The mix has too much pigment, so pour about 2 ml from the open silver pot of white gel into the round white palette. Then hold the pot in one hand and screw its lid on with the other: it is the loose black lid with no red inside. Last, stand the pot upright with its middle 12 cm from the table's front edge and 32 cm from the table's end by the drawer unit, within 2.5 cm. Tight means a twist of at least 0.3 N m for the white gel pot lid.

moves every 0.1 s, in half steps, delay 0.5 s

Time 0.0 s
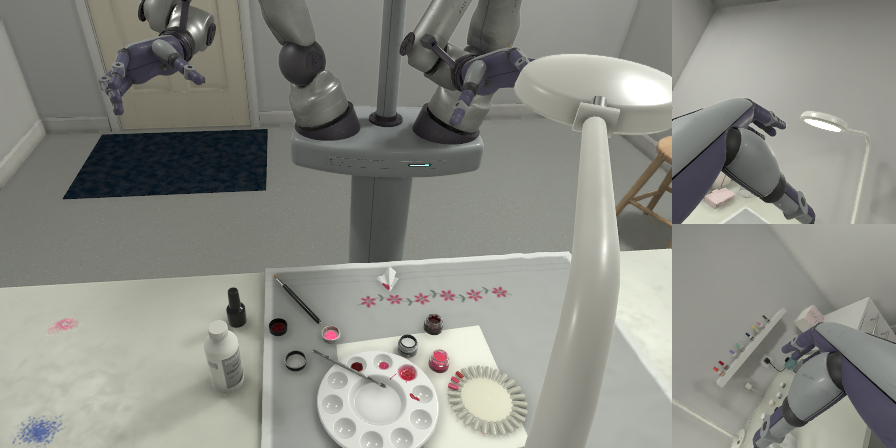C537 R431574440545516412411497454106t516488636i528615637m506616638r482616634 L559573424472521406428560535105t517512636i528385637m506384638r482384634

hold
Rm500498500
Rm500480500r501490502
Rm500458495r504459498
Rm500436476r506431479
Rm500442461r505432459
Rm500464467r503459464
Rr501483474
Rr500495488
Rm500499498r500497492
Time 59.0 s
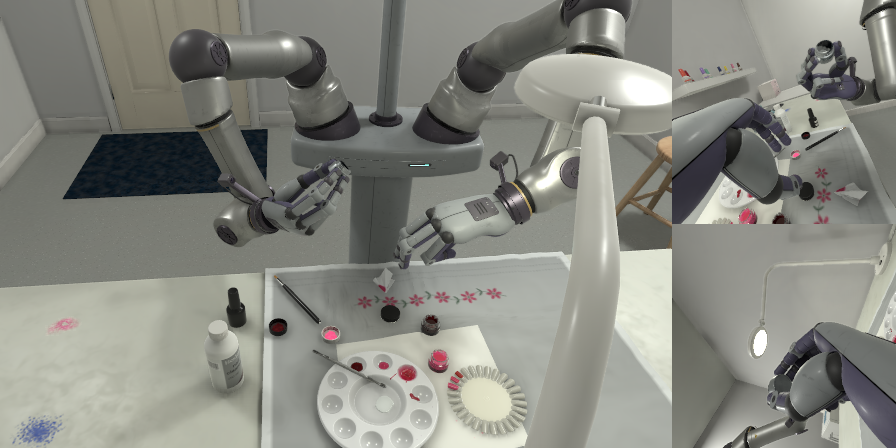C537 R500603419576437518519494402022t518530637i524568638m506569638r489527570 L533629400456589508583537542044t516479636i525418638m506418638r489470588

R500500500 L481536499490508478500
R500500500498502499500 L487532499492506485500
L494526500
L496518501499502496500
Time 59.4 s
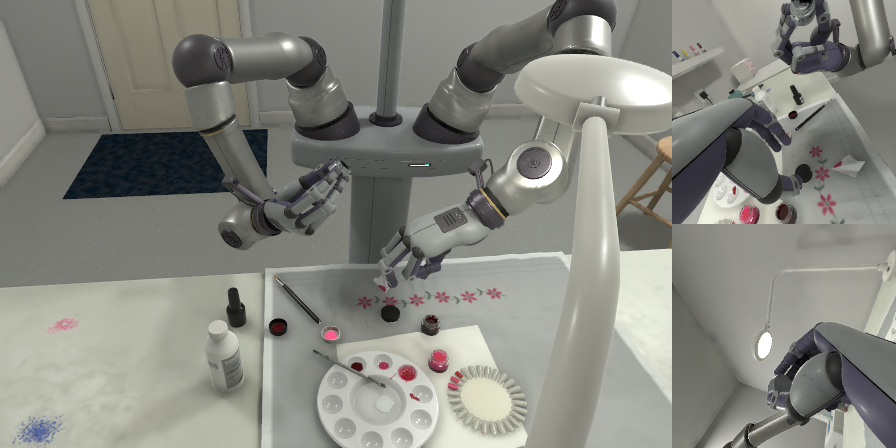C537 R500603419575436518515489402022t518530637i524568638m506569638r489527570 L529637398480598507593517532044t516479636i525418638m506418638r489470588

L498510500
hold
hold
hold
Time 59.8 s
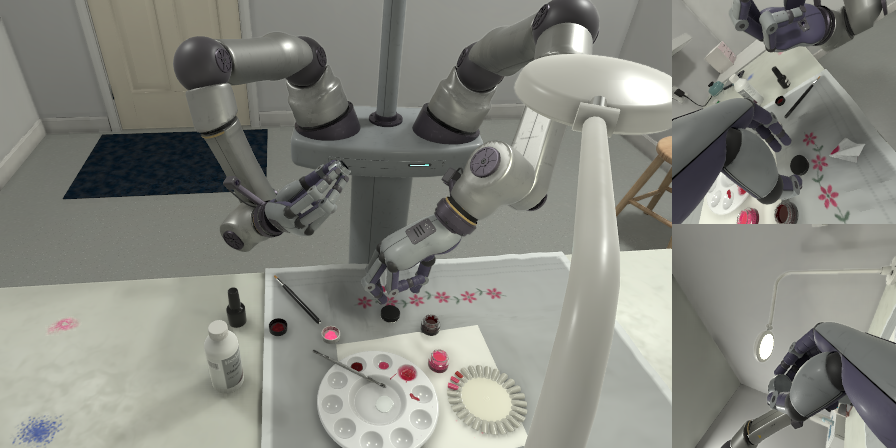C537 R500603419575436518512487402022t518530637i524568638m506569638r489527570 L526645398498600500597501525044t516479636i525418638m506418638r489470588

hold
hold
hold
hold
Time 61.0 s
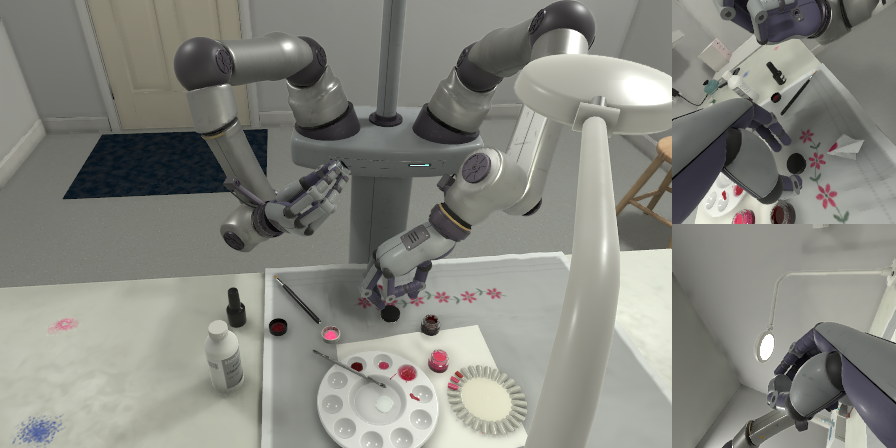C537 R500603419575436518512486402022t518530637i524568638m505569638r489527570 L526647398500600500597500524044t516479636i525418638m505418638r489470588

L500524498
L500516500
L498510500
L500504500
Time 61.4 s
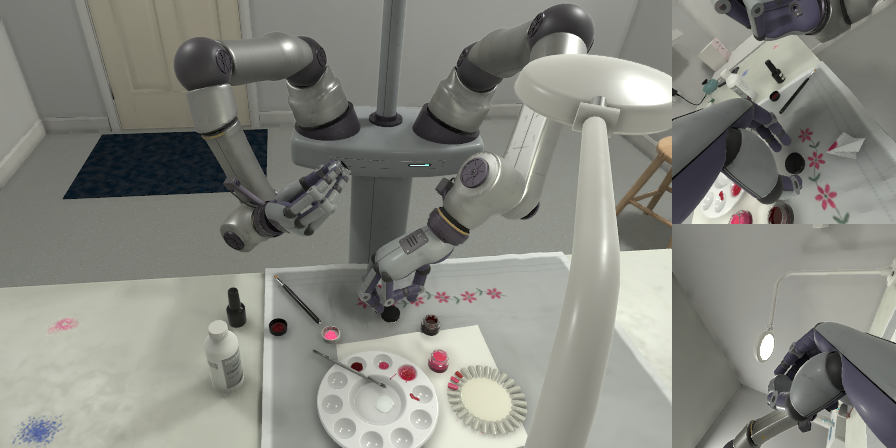C537 R500603419575436518512486402022t518530637i524568638m505569638r489527570 L525650397500600500597500524044t516479636i525418638m505418638r489470588

L500502500
hold
hold
hold
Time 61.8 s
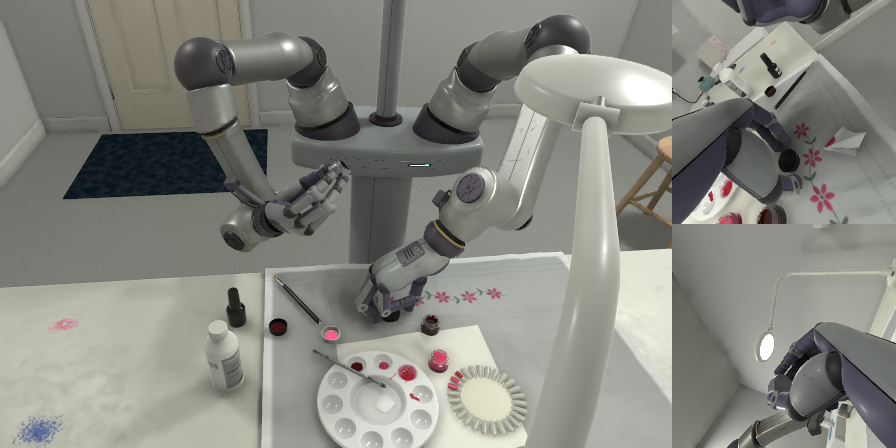C537 R500603419575436518512486402022t518530637i524568638m505569638r489527570 L524655397500600500597500524044t516479636i525418638m506418638r489470588

hold
hold
hold
hold
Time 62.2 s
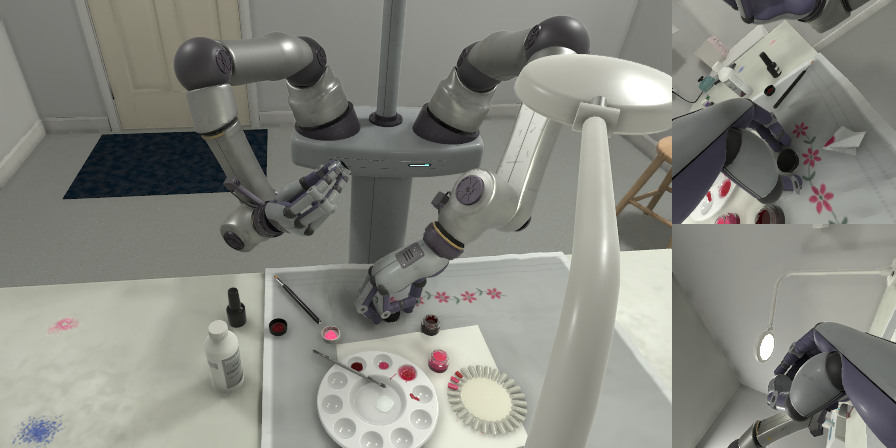C537 R500603419575436518512486402022t518530637i524568638m505569638r489527570 L524655397500600500597500524044t516479636i525418638m505418638r489470588

hold
Lt500496500i500504500m500504500
hold
Lt500496500i500504500m500504500
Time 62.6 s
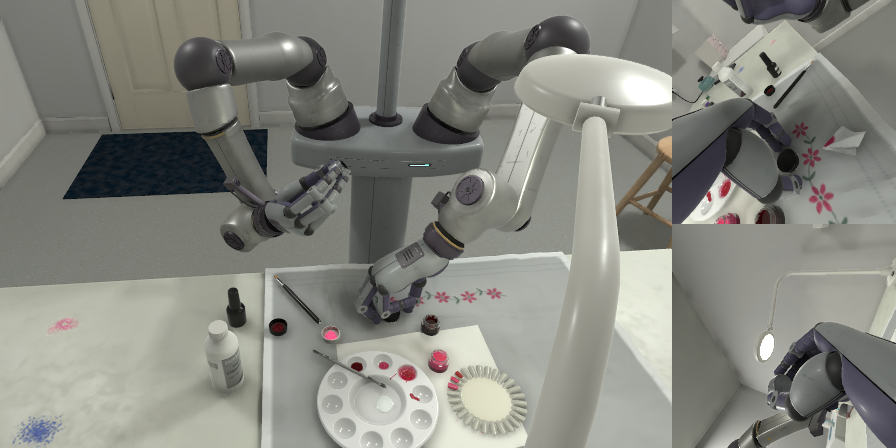C537 R500603419575436518512486402022t518530637i524568638m506569638r489527570 L524655397500600500597500524044t516479636i525418638m505418638r489470588

Lt500497500i500504500m500504500
Lt500497500i500504500m500504500
Li500504500m500504500
Lt500497500i500504500m500504500
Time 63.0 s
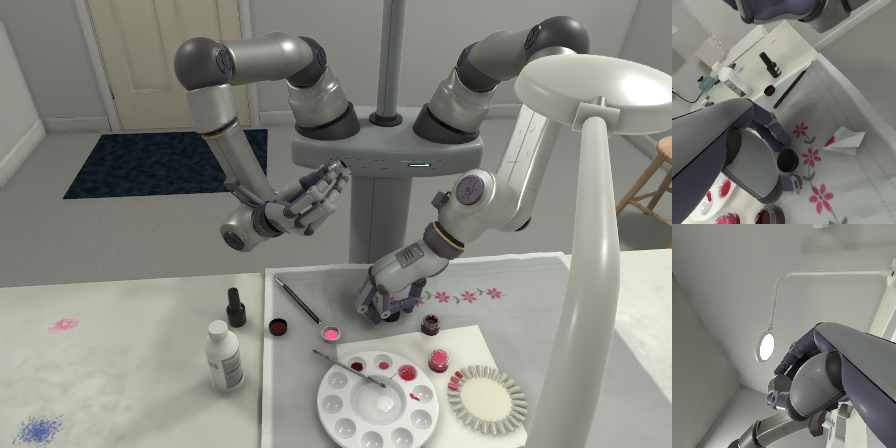C537 R500603419575436518512486402022t518530637i524568638m506569638r489527570 L524655397500600500597500524042t516478636i525419638m505419638r489470588

Lt500497500i500504500m500504500
Lt500496500i500504500m500505500
Lt500501500i500499500m500501500
Lt500495499i500502499m500502499r500500498
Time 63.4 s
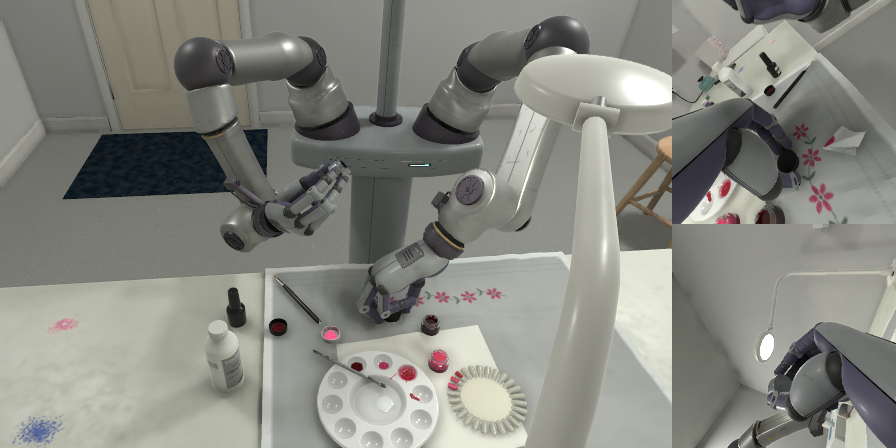C537 R500603419575436518512486402022t518530637i524568638m506569638r489527570 L524655397500600500597500524033t517474636i525425638m506424638r489470588

Lt500493499i500503499m500503499r500502495
hold
Lr500501495
Lr500501495
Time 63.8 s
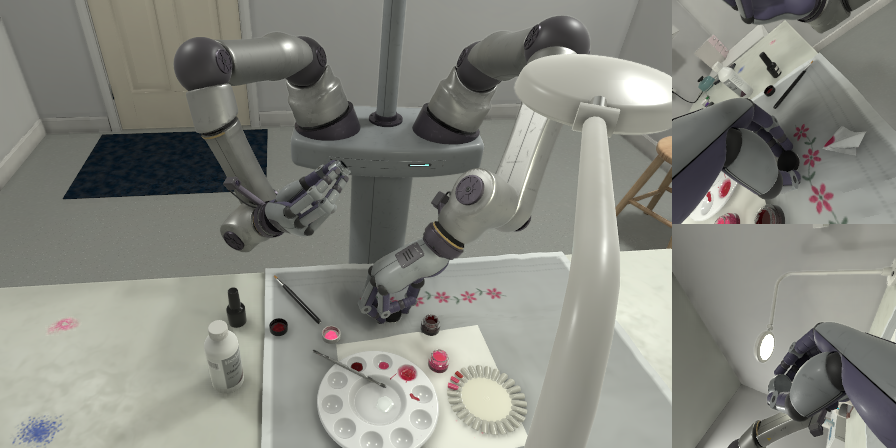C537 R500603419575436518512486402022t518530637i524568638m506569638r489527570 L524655397500600500597500524028t517473637i524428638m506428638r489470588

Lr500501495
Lr500501495
hold
hold
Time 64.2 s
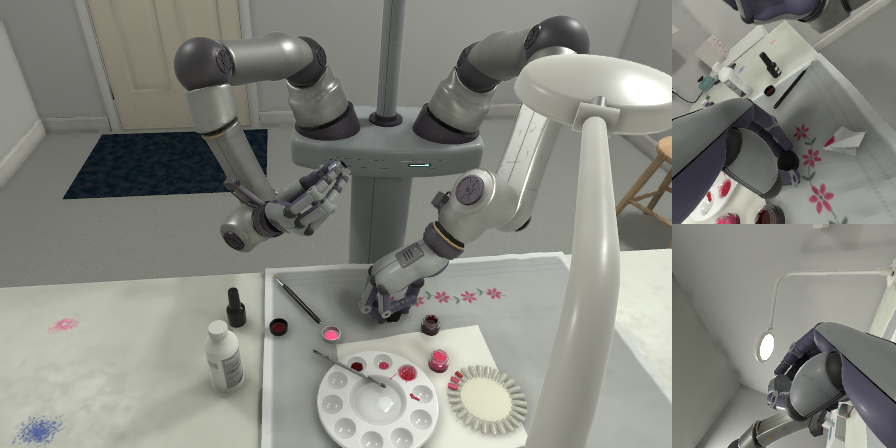C537 R500603419575436518512486402022t518530637i524568638m505569638r489527570 L524655397500600500597500524027t517472637i524428638m505428638r489471584

Lm500504499r500499498
hold
hold
hold
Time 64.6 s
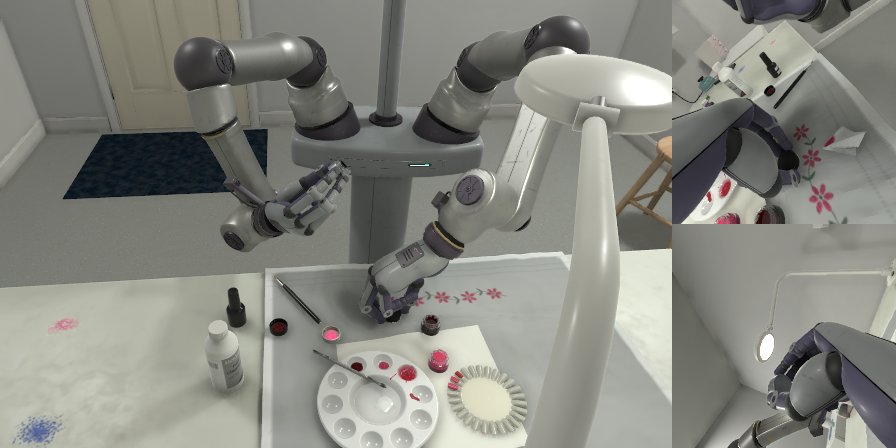C537 R500603419575436518512486402022t518530637i524568638m505569638r489527570 L524655397500600500597500524027t517472637i524428638m506428638r489472578

hold
L500500500
L500498500
L500490500
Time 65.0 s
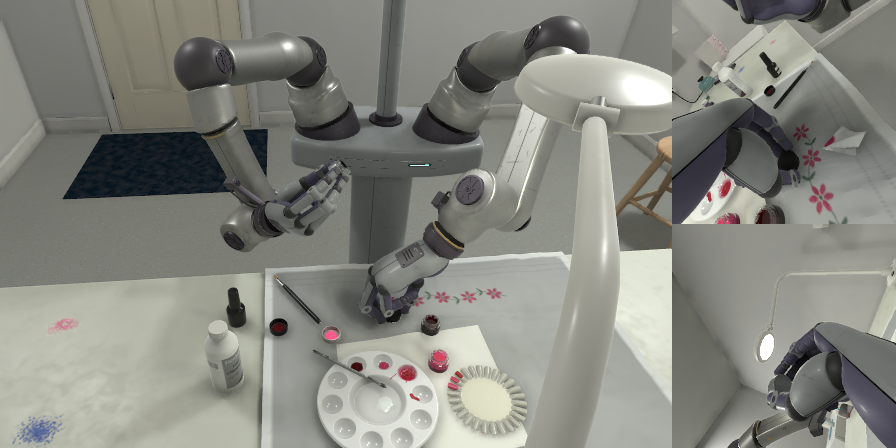C537 R500603419575436518512486402022t518530637i524568638m505569638r489527570 L524655397500600500597500524027t517472637i524428638m506428638r489472576

L502480500500500502500
L504470501501498504500
L507464502504492509500
L511460503510488514500
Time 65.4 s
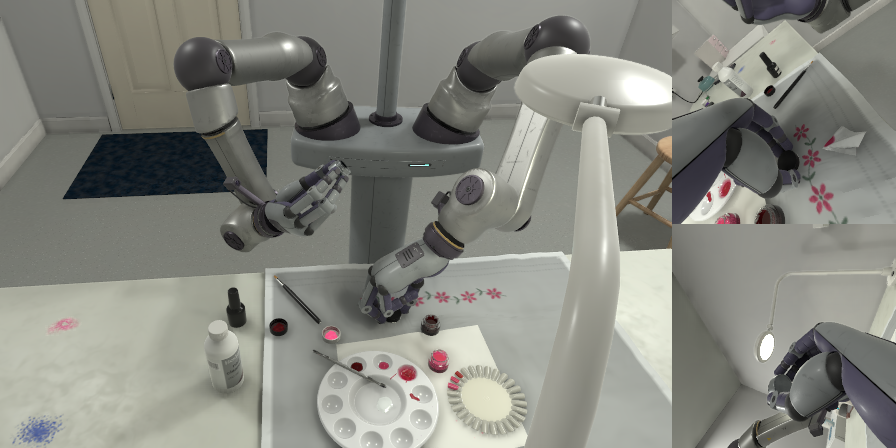C537 R500603419575436518512486402022t518530637i524568638m505569638r489527570 L524655397500600500597500524027t517472637i524428638m506428638r489471575

L517462504511482518500
L520466505512478522500
L520470507514476523500
L521468509514474523500
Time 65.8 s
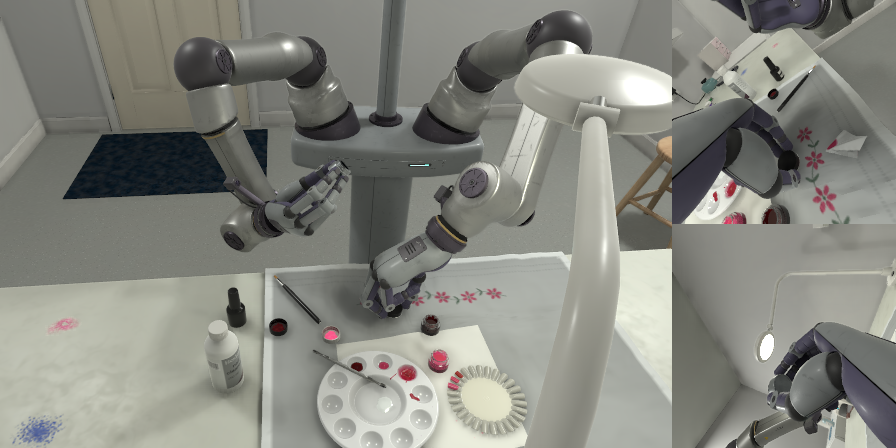C537 R500603419575436518512486402022t518530637i524568638m505569638r489527570 L525651397499600500597501525027t517472637i524428638m506428638r489471575

L519468510512472522500
L517466510512470522500
L516464513511470520500
L514462515509470518500
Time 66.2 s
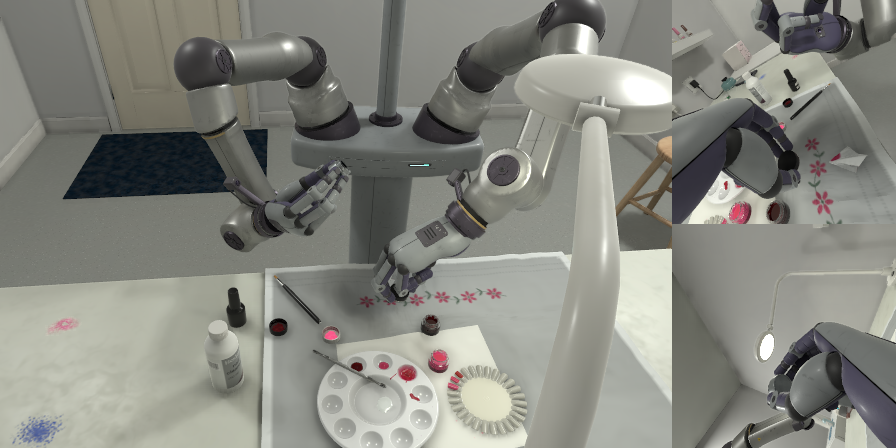C537 R500603419575436518512486402022t518530637i524568638m505569638r489527570 L527643398485599507592511537027t517472637i524428638m505428638r489471575

L512460515506468517500
L509456518506466515500
L505452521505464513500
L502450522505464511500
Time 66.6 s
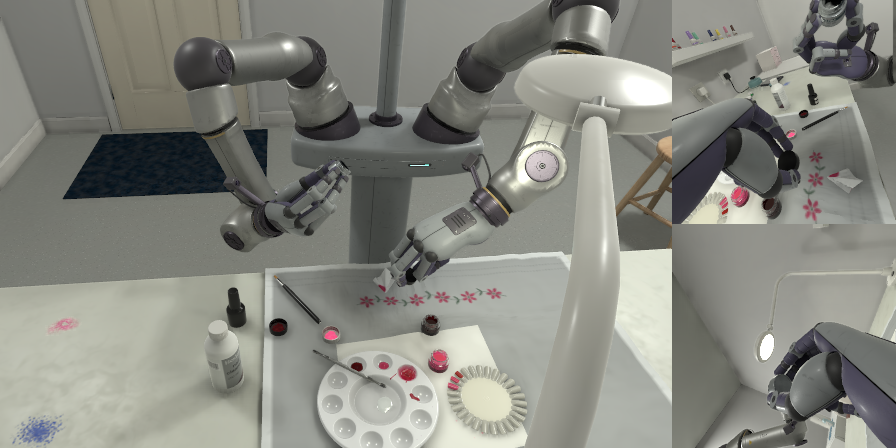C537 R500603419575436518512486402022t518530637i524568638m505569638r489527570 L531636401466593511579522557027t517472637i524428638m505428638r489471575

L496446526503464512500
L490446527502464510500
L485442531502464510500
L481442532505464511500
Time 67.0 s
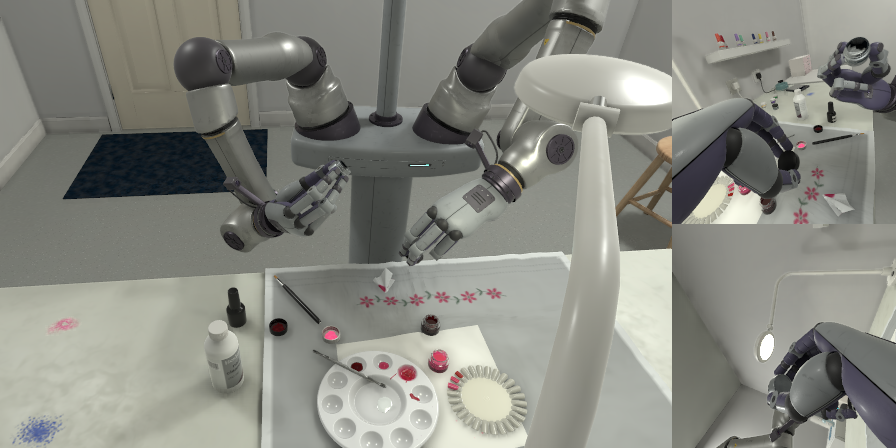C537 R500603419575436518512486402022t518530637i524568638m506569638r489527570 L533626404451587506560528575027t517472637i524428638m506428638r489471575

L477442533505464513500
L469442533506466517500
L465444532511470520500
L464448530514474521500
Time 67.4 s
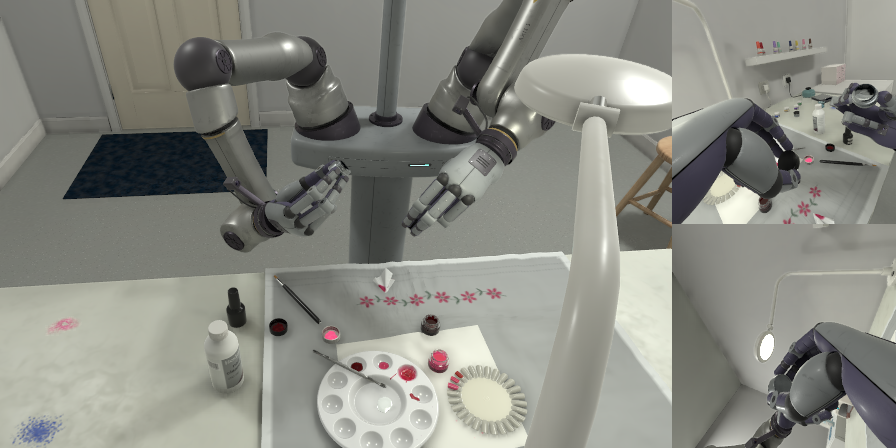C537 R500603419575436518512486402022t518530637i524568638m506569638r489527570 L532615409444582494535530589027t517472637i524428638m505428638r489471575

L462454530514478521500
L461466524513482519500
L462482514510486516500
L467498506507492513500
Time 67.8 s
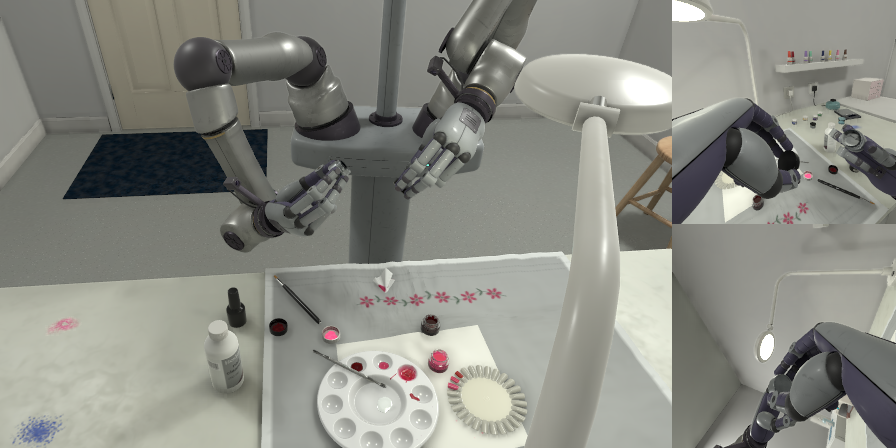C537 R500603419575436518512486402022t518530637i524568638m506569638r489527570 L527602416438576481507529595027t517472637i524428638m506428638r489471575

L471510499504496507500
L478514495
L486512495
L493506496
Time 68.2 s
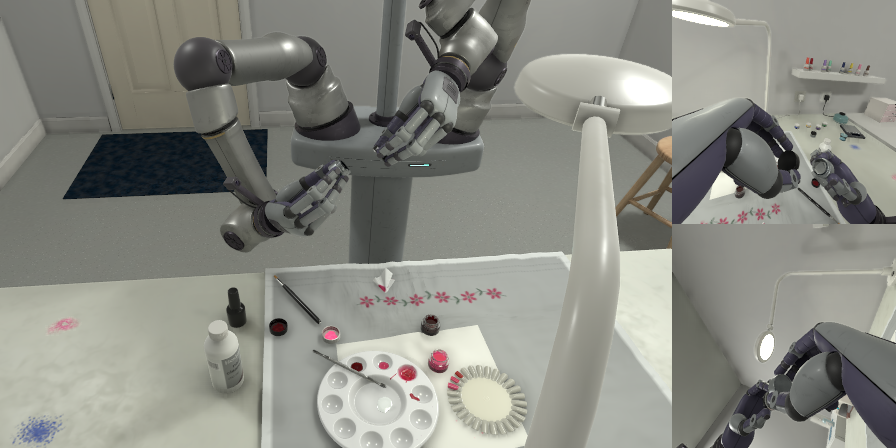C537 R500603419575436518512486402022t518530637i524568638m505569638r489527570 L519592423431568477486519597027t517472637i524428638m505428638r489471575

hold
hold
hold
hold
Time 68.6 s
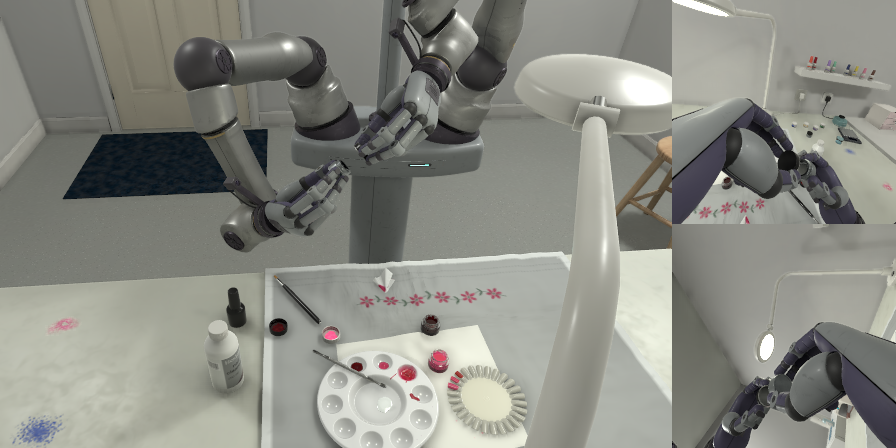C537 R500603419575436518512486402022t518530637i524568638m506569638r489527570 L512593423428565476481515597027t517472637i524428638m505428638r489471575

hold
L498502499
L493504498502500500500
L487508497501500498500
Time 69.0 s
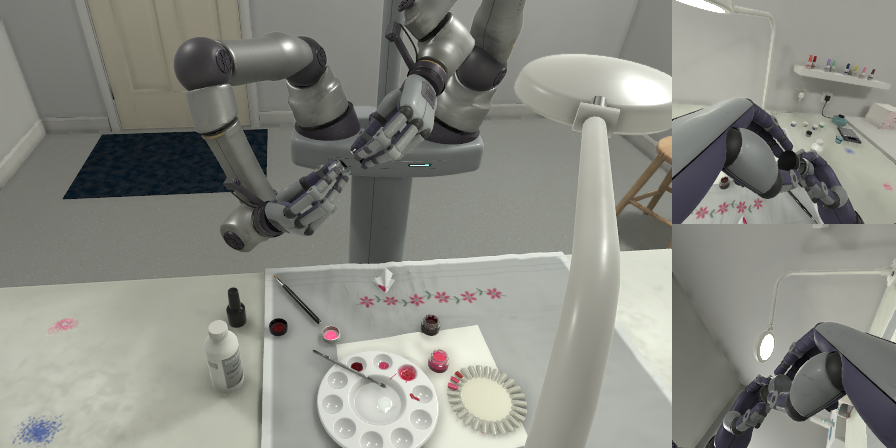C537 R500603419575436518512486402022t518530637i524568638m505569638r489527570 L511594422428565476481515597027t517472637i524428638m505428638r489471575

L485510498501502498500
L484510496501502498500
L486508495
L489506499
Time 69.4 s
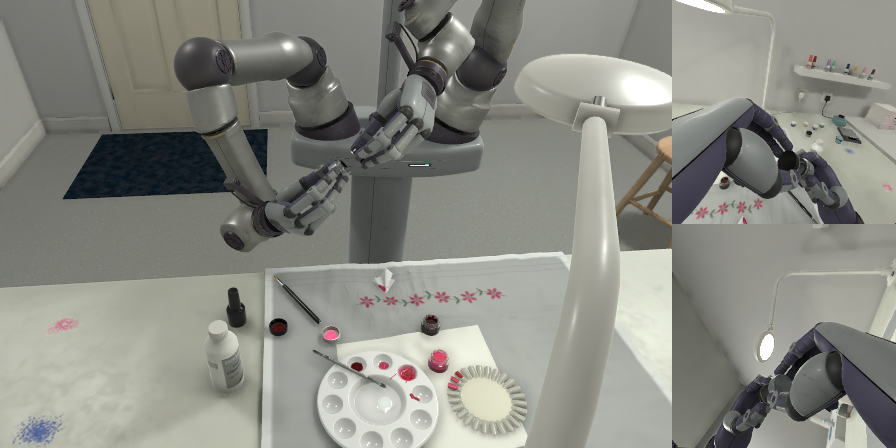C537 R500603419575436518512486402022t518530637i524568638m506569638r489527570 L511594422428565476481515597027t517472637i524428638m505428638r489471575

L492506500
L494506500500500502500
L496506499501502504500
L498506500
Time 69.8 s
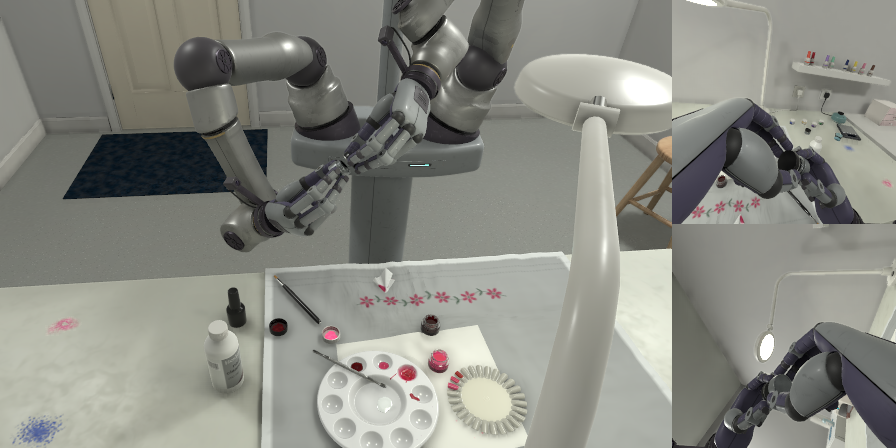C537 R500603419575436518512486402022t518530637i524568638m506569638r489527570 L508596422429566477482514597027t517472637i524428638m505428638r489471575

L498504500500500502500
L498502500500500502500
hold
hold
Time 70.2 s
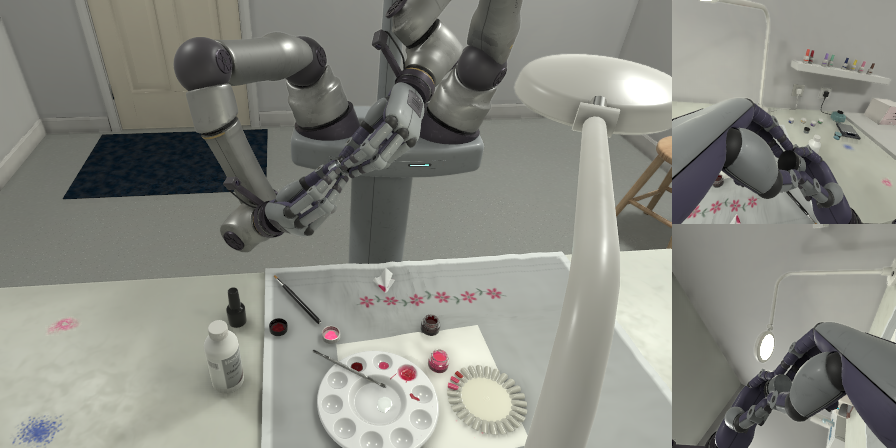C537 R500603419575436518512486402022t518530637i524568638m506569638r489527570 L506597421428566478482514597027t517472637i524428638m506428638r489471575

hold
hold
hold
hold
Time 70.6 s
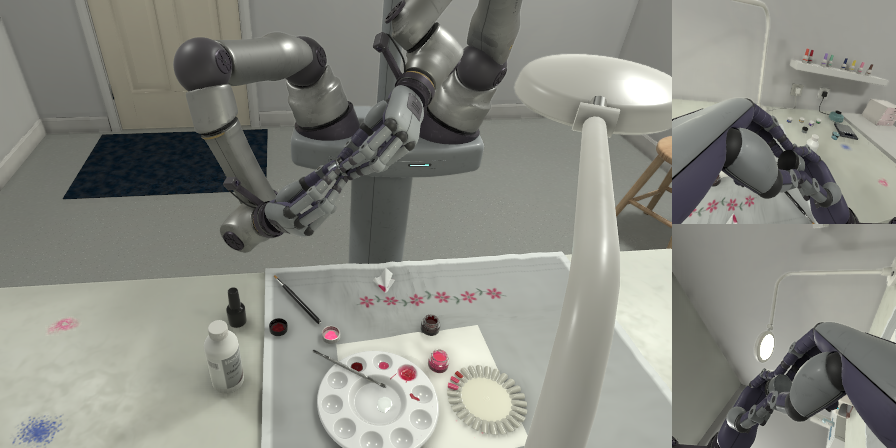C537 R500603419575436518512486402022t518530637i524568638m505569638r489527570 L506598421427565479483513598026t517471637i524428638m506428638r489471575

Lt501491498i500506499m500506498r500500499
Lt501488497i499507498m500507497r500500497
Lr500500496
hold
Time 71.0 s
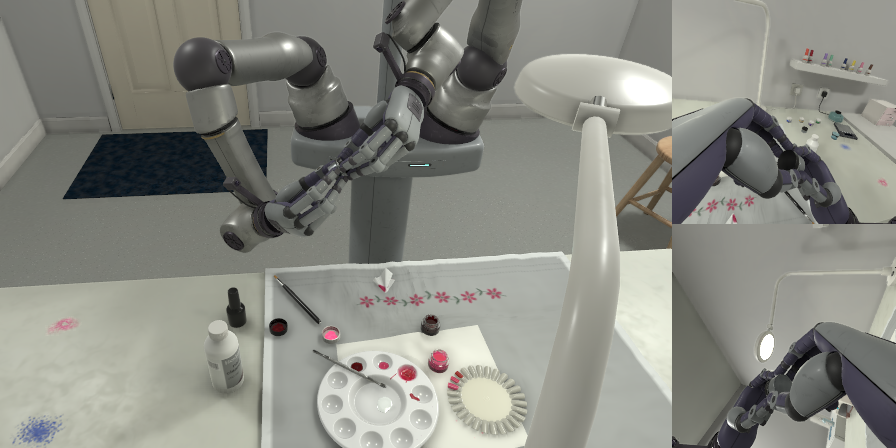C537 R500603419575436518512486402022t518530637i524568638m505569638r489527570 L506598421427565479483513598026t517471637i524428638m506428638r489471575

Lr500501498
hold
hold
hold
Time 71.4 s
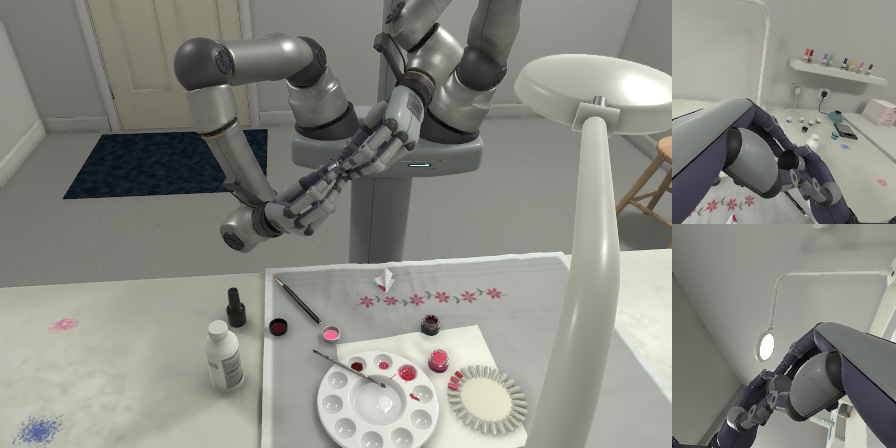C537 R500603419575436518512486402022t518530637i524568638m506569638r489527570 L506598421427565479483513598026t517471637i524428638m506428638r489471574

R502500500502498501500 L500502500491508498500
R502500500504496501500 L500502500482516494500
R500498500509492502500 L500500500473524492500
R500498500511490503500 L500500500465532490500
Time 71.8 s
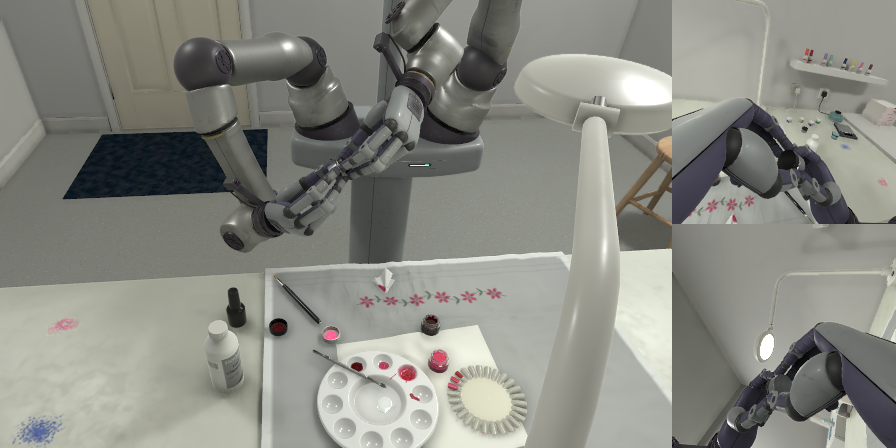C537 R500603419575436518512486402022t518530637i524568638m506569638r489527570 L506598421427565479483513598025t517471637i524429638m506428638r489472571

R500500500514488505500 L500502500453542487500
R500500500518484506500 L498502500445550485500
R500498500518484506500 L499502502442552484500
R502498500518484506500 L501502504440552484500
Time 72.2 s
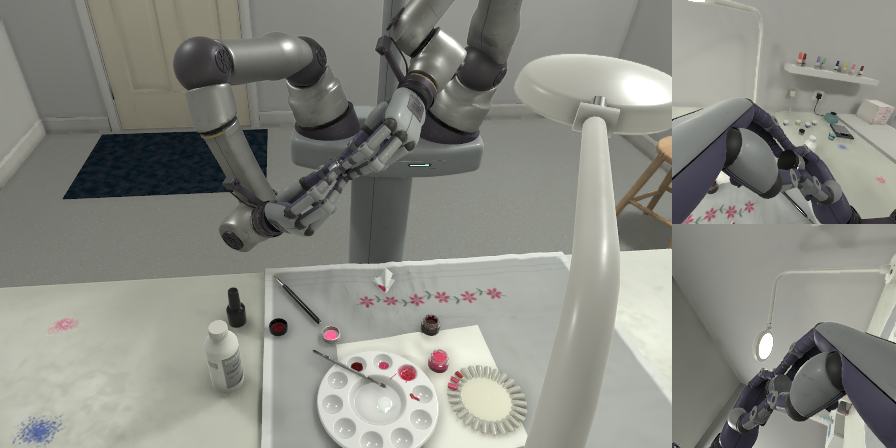C537 R500603419575436518514488402022t518530637i524568638m505569638r489527570 L506598421427565479489519597025t517471637i524429638m505429638r489472571

R502500500518484506500 L500502502441554486500
R502500500518482508500 L500504502442556484500
R501498498517482508500 L500502500442554484500
R500498498516484506500 L502502500440554484500
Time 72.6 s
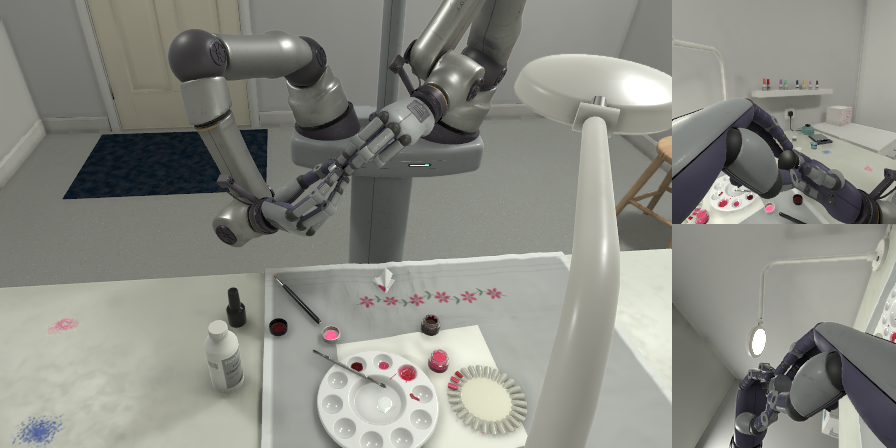C537 R500603418575437519523499403022t518530637i524568638m506569638r489527570 L506598421427565479520550584025t517471637i524429637m505429638r489472571

R500500500518484506500 L502502500440554484500
R500500500518484506500 L502502500442554484500
R500500498518484506500 L502502500442554484500
R500500498518484508500 L501504498442554484500
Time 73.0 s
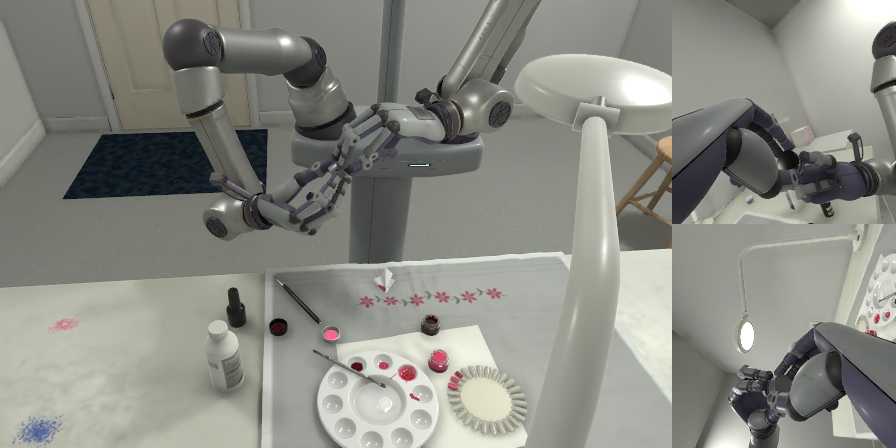C537 R501603419576438519535514407022t518530637i524568638m506569638r489527570 L506598422427565479554574541025t517471637i524429637m505429638r489472571

R500500498518484508500t506537486i498481493m500479491 L500502500442554484500t498488497m500505498
R500500498518482506500t510542483i498480492m500477489 L502502500442554482500
R500498498518482506500t514545481i498478491m500474487 L502502501442554482500t496488497
R500498500518482506500m500473486 L502502500442552482500t496489498i499510498
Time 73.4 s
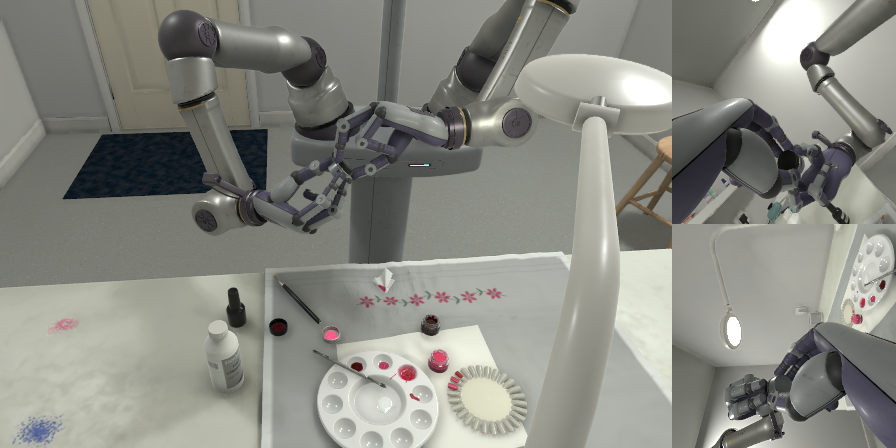C537 R501603418576438520545528415022t517530637i524568638m506569638r489527570 L506598422427565478568571482025t517471637i524429637m506429638r489472571

R500500502516486504500 L501500498451544486500i499509498m500506498
R500502500514488505500t511541483i498479491m500474487 L499500496460538488500
R500500502509490504500t512544480i498477490m500472486 L499500496468528489500t500489497
R500498502505494503500 L500500498478520493500
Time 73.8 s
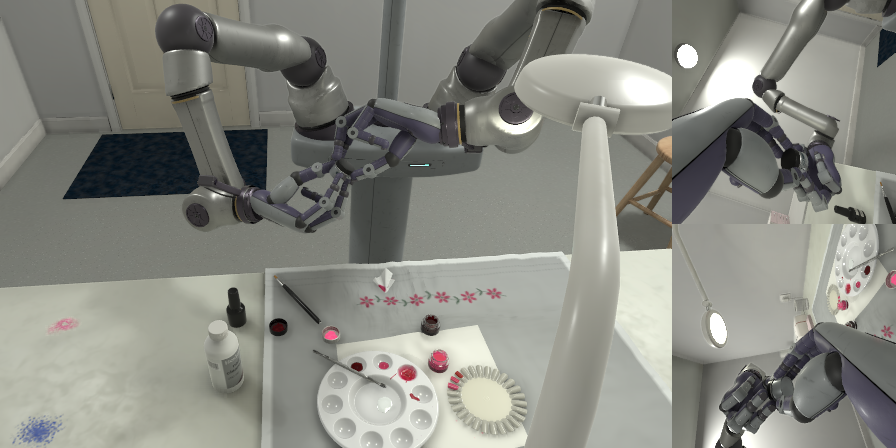C537 R501603418576439521553541426020t505531636i524564637m506571640r489527570 L506598421427565478558543431025t519470636i524427638m505430637r489472571

R500498502502496501500 L500498498487510497500
hold
hold
R500500502
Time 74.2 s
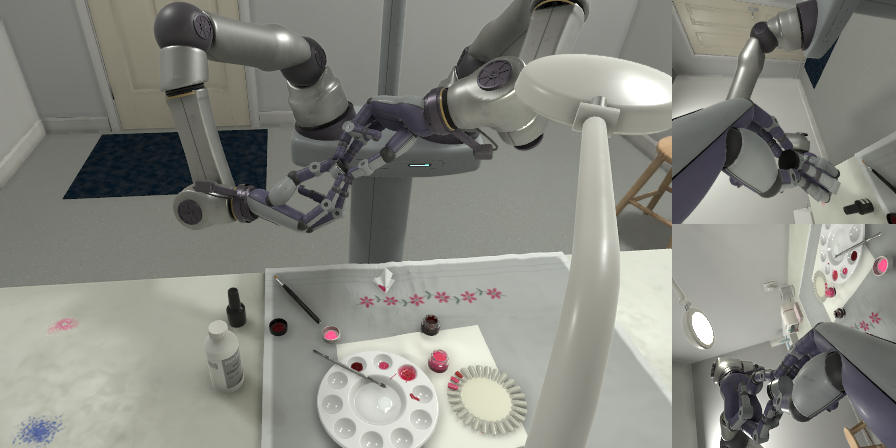C537 R501603418576439522559551438021t509531636i524565638m506571640r489527570 L506598421427565479532505405025t516470637i524428638m505429637r489472571

hold
hold
hold
hold
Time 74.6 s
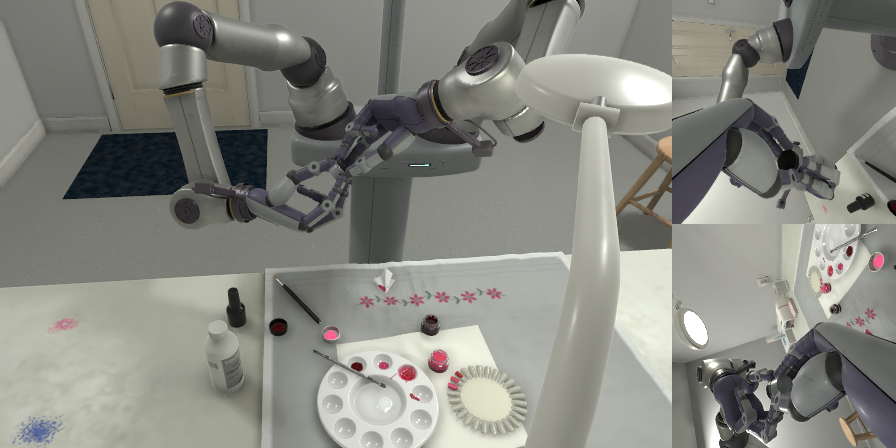C537 R501603418576440523560554441021t513531637i524566638m506570640r489527570 L506598421427565479522494403025t515470637i524428638m506428638r489472571

Lt502489497
Rt505533488i499483493m500481491
Rt501510498i500495499m500494498
Rt500499500i500501500m500501500
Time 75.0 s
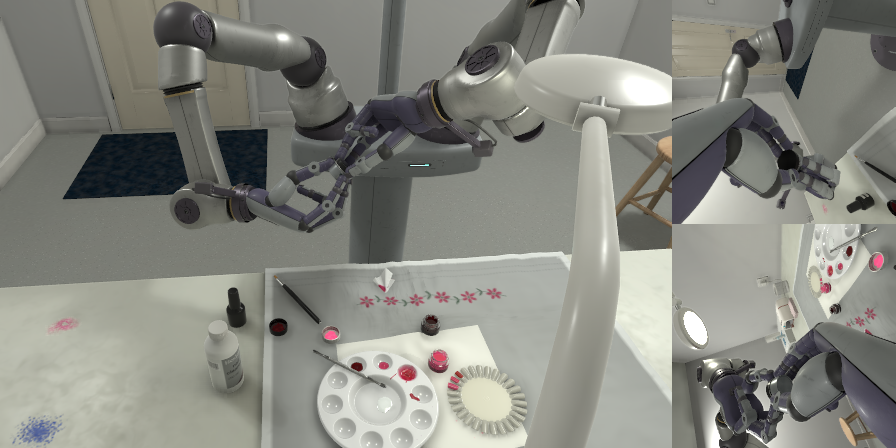C537 R501603418576440523560554441021t513531637i524566638m505570640r489527570 L506598421427565479522494403025t515470637i524428638m505428638r489472571

Rt500499500m500501500
hold
hold
hold
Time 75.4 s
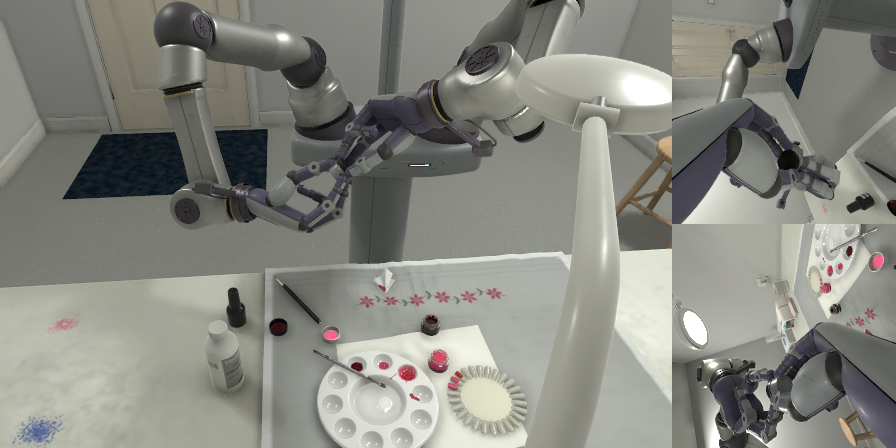C537 R501603418576440523560554441021t514531637i524566639m505570640r489527570 L506598421427565479522494403025t516470637i524428638m505428638r489472571

Rt503505499i499494498m500492496r500503518
Rt503510498i499491498m500490496r500502515
Rt503516496i499489496m500488495r500501506
Rt503522494i499486496m500486495r500499495
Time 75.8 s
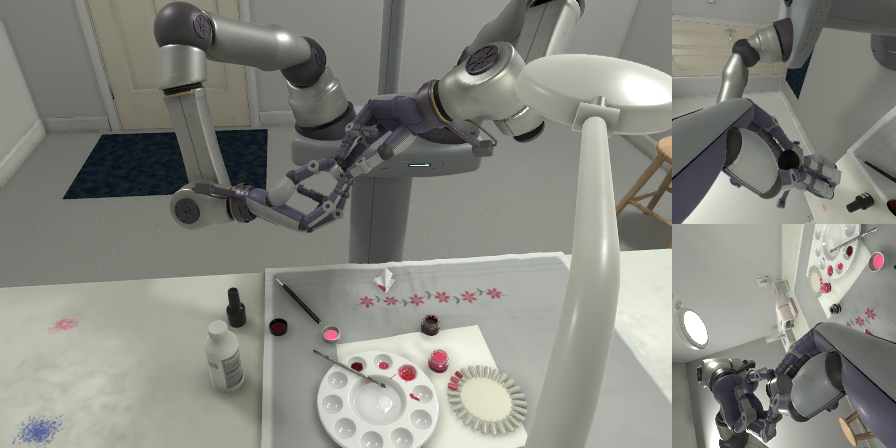C537 R501603418576440523560554441026t514529637i524570639m506573640r489527570 L506598421427565479523494403025t516471637i524428638m505429638r489472571

Rt503524493i499486495m500485494r500499495
Rr500499495
Rt502522494m500487494r500499495
Rt501520494i499488496r500499495
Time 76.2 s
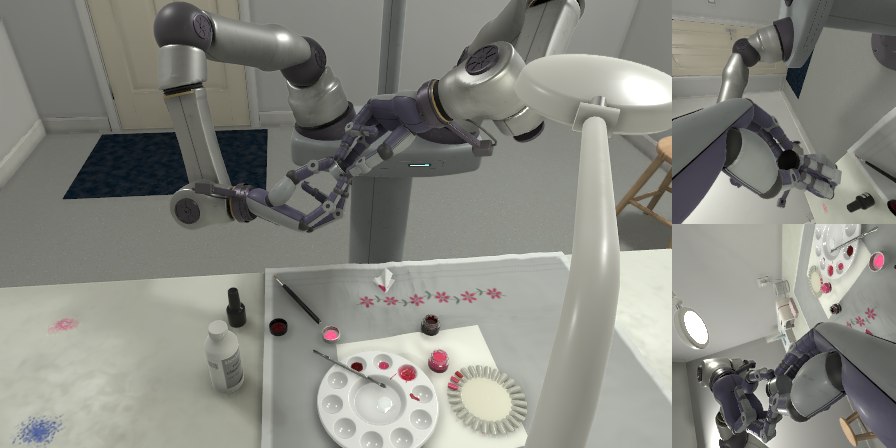C537 R501603418576440523560554441024t516529637i524569639m505571639r489529583 L506598421427565479523494403025t516470637i524428638m505429638r489472571

Rm500488495r500500495
Rt502525492i499486495m500485493
Rt502527491i499484495m500484493r500501497 Lm500505499
Rt502528491
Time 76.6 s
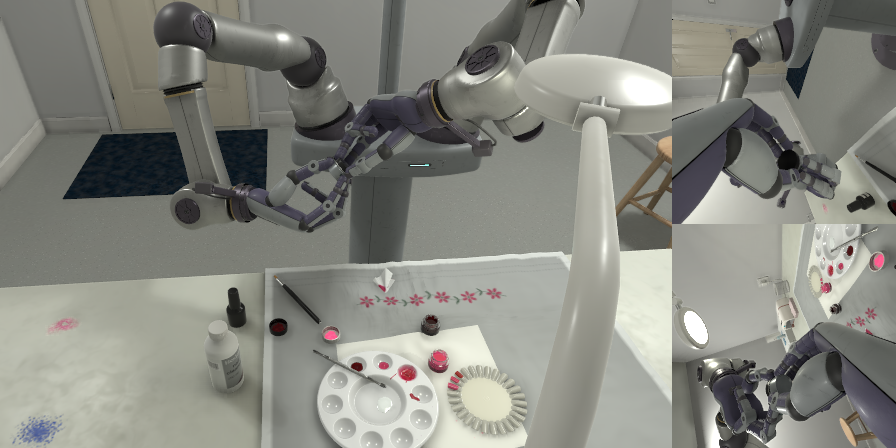C537 R501603418576440523560554441022t517530637i524568638m506570639r489528578 L506598421427565479523494403025t516470636i524428638m505429638r489472571

hold
hold
hold
hold
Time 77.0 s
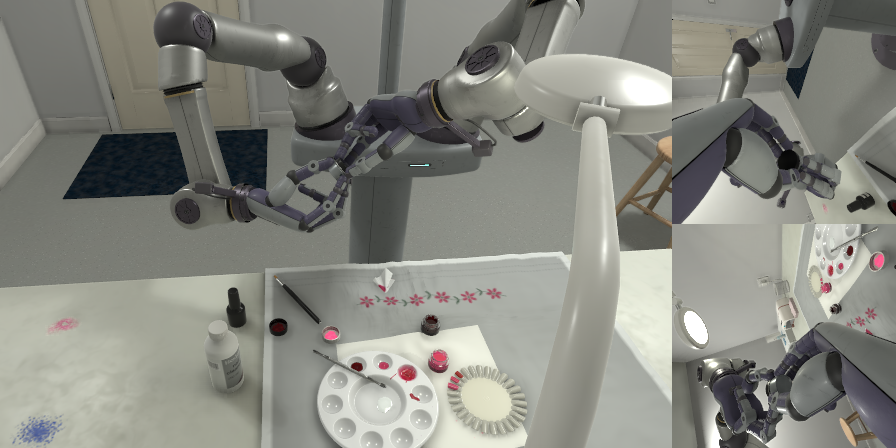C537 R501603418576440523560554441022t517530637i524567638m505570639r489527572 L506598421427565479523494403025t516470636i524428638m506429638r489472571

hold
hold
hold
Lt501493499i500505499m500503499
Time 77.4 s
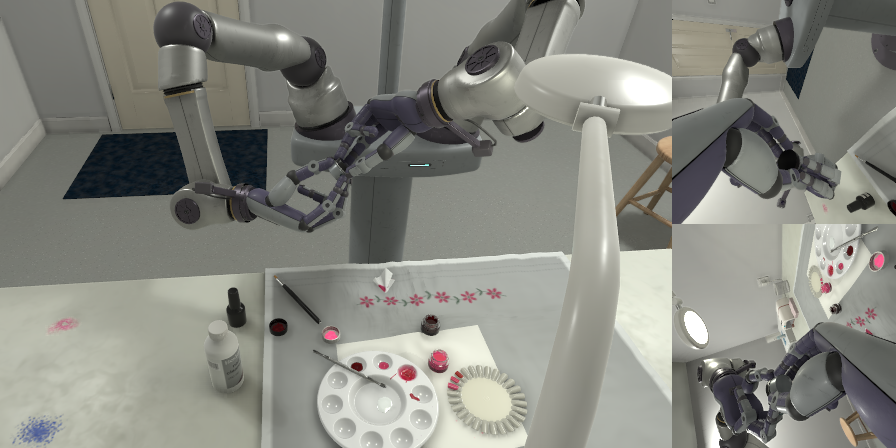C537 R501603418576440523560554441022t517531637i524567639m506570639r489528571 L506598421427565479523494403025t516470636i524428638m506428638r489472571

Lt500499500i500501500m500501500
Lt500501500i500499500m500499500
Lt500501500i500499500m500498500
Lt500502500i500498500m500498500
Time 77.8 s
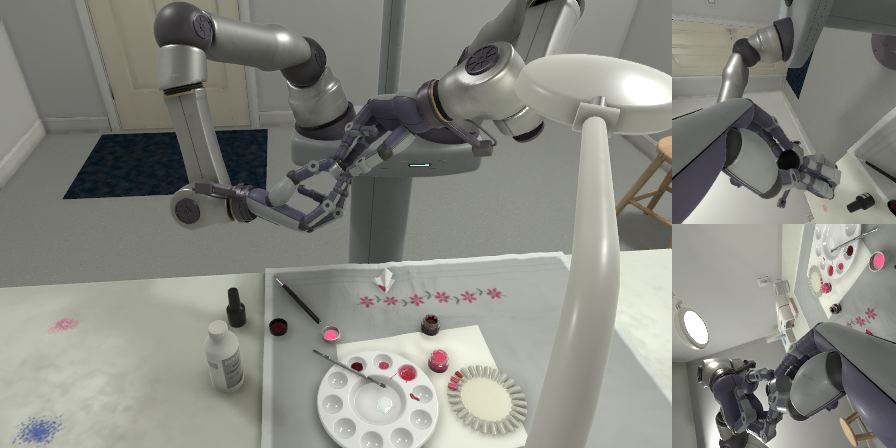C537 R501603418576440523560554441022t517531637i524567639m505570639r489528571 L506598421427565479523494403025t516470636i524428638m505428638r489472571

Rt501522493i499487495m500486494 Lt500503500i500498500m500498500
Rt500520494i499488496m500488495 Lt500507500i501492500m500492500r500500505
Lt500505500i501492499m500491499r500499510
Li500495499m500494499r500499512
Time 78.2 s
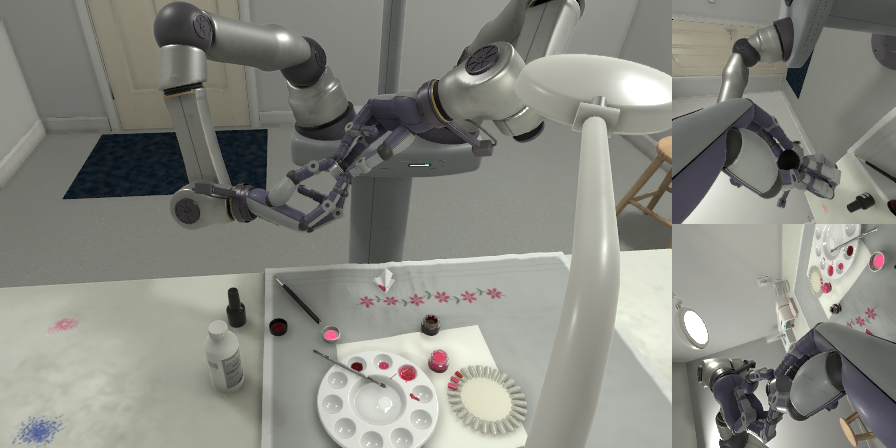C537 R501603418576440523560554441022t517531637i524567639m505570639r489528571 L506598421427565479523494403028t516471637i524427638m505427638r489472571

Lm500499500r500498510
R500500500500502500500 L500500500504496501500i500501500r500498507
R500500500496504499500 L500500500513488503500r500498505
R500500500493506498500 L500500502524478506500m500501500
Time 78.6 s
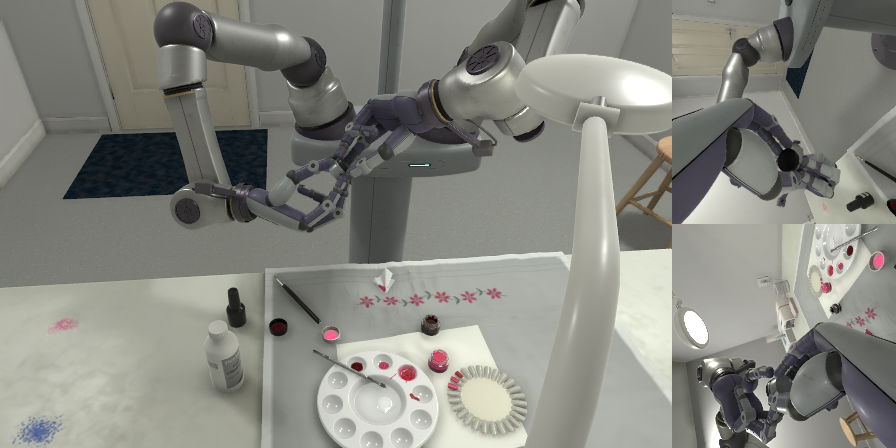C537 R501603418576440523560554441022t516530637i524567639m505570639r489528571 L506598421427565478523494403035t516475637i525423638m505423638r489472572

R500500500489510497500 L500498502538468511500
R500498500484514496500 L502498501550456516500
R500500502480518495500 L502498501561444520500
R500500502478520493500 L501498504569438521500
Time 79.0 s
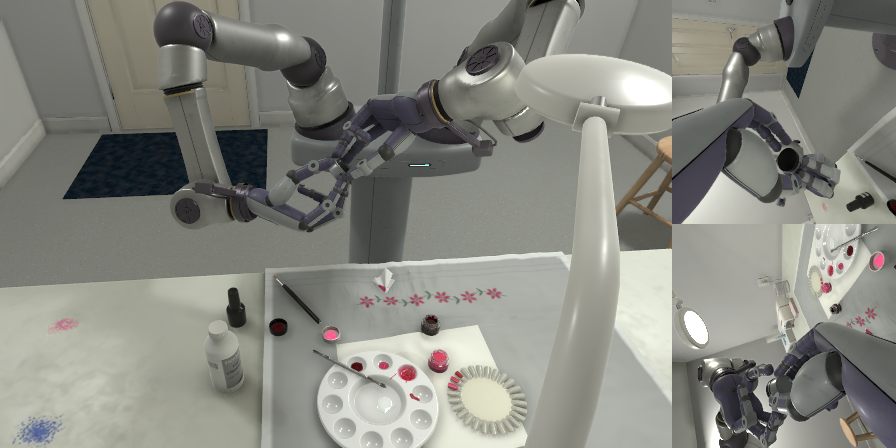C537 R501603418576440523560554441022t515530637i524567639m505570639r489528571 L506598421427565478524495403043t516478637i525418638m505418638r489470585

R498500500478520493500t503522494i499488496 L500498502571436521500
R498498500478520493500t502521494i499489496 L500496502574434522500
R500498502478520493500 L500496500571434521500
R500500502478520493500t502521494 L500498500571434521500
